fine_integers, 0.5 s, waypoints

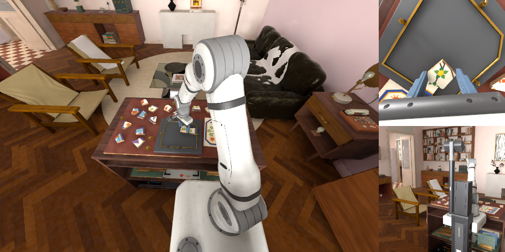R 486 212 893, 0 0 -100, 71 71 0, 57. Base. Head 3 52. Camera -1 154 1530, 62 3 -78, 5 -100 0
48607,21231,89256,12056,29010,-20,5742,0,0,0,518,9000

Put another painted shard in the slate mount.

48643,21183,87856,12071,29006,-21,5356,-8,-1,-2,518,8994
